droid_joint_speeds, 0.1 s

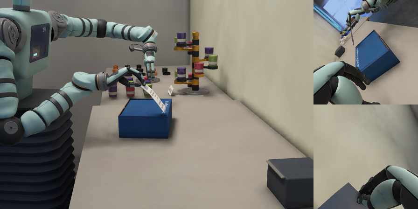R joints 16 27 -32 129 -32 -61 78, 507 -149 189, 87 0 -50, 50 0 87, 0, tips 12 37 103, 17 43 105, 3 44 105. L joints 55 76 -50 101 132 -64 -33, 488 244 142, 2 -8 -100, -26 96 -8, 36, tips 13 -15 105, 18 -64 105, 3 -63 105. Torso joints 227. Base. Camera 689 -1495 464, -10 96 -25, 100 9 -2

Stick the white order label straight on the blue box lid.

[0.05, -0.25, -0.17, -0.05, -0.15, -0.11, -0.07, 1.00, 0.000, 0.000, 0.000, 0.000, 0.000, 0.000, 0.000, 0.000, 0.000, 0.14, -0.21, -0.08, -0.02, -0.15, -0.02, 0.16, 0.56, 0.000, 0.000, 0.000, 0.000, 0.000, 0.000, 0.000, 0.000, 0.000, 0.000, 0.000, 0.000, 0.00]
